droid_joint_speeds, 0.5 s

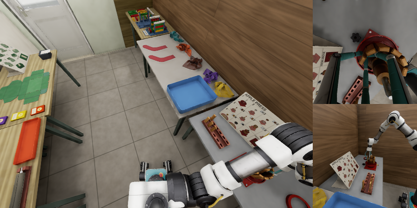R joints 155 39 94 104 48 39 -54, 137 -780 137, 1 -11 -99, -34 93 -10, 10, tips 0 -15 200, 6 8 198, -5 8 198. Torso joints 293. Base. Camera 115 -14 1047, 52 -1 -85, -3 -100 -1

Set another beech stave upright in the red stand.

[-0.06, -0.20, -0.12, -0.08, -0.10, 0.34, 0.14, 0.85, 0.000, -0.012, 0.000, 0.021, 0.008, 0.003, -0.020, 0.006, 0.003, 0.000, 0.000, 0.000, 0.000]
